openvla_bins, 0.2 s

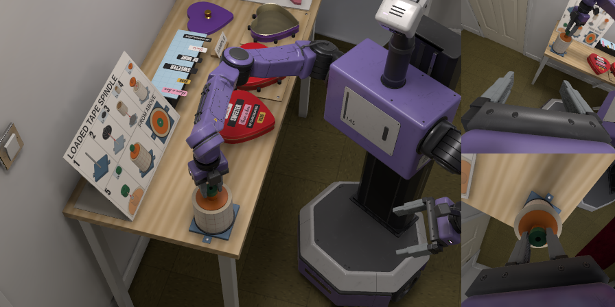R -53 96 1648, 4 61 79, 90 -36 23, 34. L 388 178 1376, -76 29 58, 7 -85 52, 94. Base. Camera 1524, -4 -61 -79

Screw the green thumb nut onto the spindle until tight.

128 128 128 132 180 196 0 128 128 128 128 128 128 255 128 128 128
